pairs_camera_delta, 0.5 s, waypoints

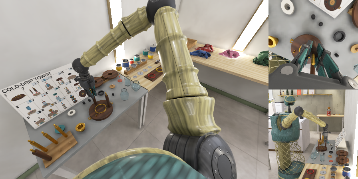R -305 33 746, -1 73 68, 47 -60 64, 18. Camera 670, 0 -73 -68

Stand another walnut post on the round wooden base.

position x=+1 y=+13 z=+12 rotation rx=+0.3 ry=-0.2 rz=-0.5 grip=-18
